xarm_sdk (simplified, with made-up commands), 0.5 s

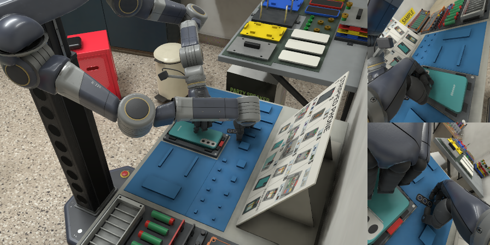R 537 123 -4, -1 3 -100, -32 95 3, 11, tips 17 28 106, 17 65 108, 7 43 74, -10 40 66, -21 39 60. L 422 40 34, 0 -14 -99, -71 70 -10, 0, tips 21 -44 81, 18 -44 123, 6 -44 74, -10 -40 66, -22 -39 60. Base. Camera 798 -706 834, -36 64 -67, 89 46 -5
right.set_servo_cartesian([537.4, 123.1, -4.3, 178.4, -0.2, -161.6])
right.set_gripper_position(98)
right.move_thumb(17.1, 28.2, 106.0)
right.move_index(17.5, 65.5, 107.7)
right.move_middle(6.7, 43.2, 74.1)
right.move_ring(-9.7, 40.3, 66.2)
right.move_little(-21.5, 39.3, 59.8)
left.set_servo_cartesian([422.1, 39.7, 34.2, -174.5, -5.5, -134.9])
left.set_gripper_position(0)
left.move_thumb(21.0, -44.2, 80.5)
left.move_index(17.9, -44.2, 122.7)
left.move_middle(6.3, -43.6, 74.3)
left.move_ring(-9.6, -40.5, 66.4)
left.move_little(-22.1, -38.8, 59.8)
base.move(0.0, 0.0, 0.0)

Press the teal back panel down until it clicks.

right.set_servo_cartesian([538.3, 123.6, -5.0, 178.4, -0.3, -161.6])
right.set_gripper_position(101)
right.move_thumb(17.0, 28.2, 106.1)
right.move_index(17.4, 66.2, 107.7)
right.move_middle(6.6, 43.1, 74.7)
right.move_ring(-9.8, 40.8, 65.9)
right.move_little(-20.9, 39.3, 60.3)
left.set_servo_cartesian([419.5, 43.5, 36.3, -177.0, -4.9, -135.2])
left.move_thumb(21.2, -43.7, 80.8)
left.move_index(19.0, -36.8, 119.6)
left.move_middle(6.3, -43.4, 74.7)
left.move_ring(-9.6, -40.5, 66.3)
left.move_little(-22.3, -38.5, 60.3)
base.move(-0.2, 0.1, 0.0)
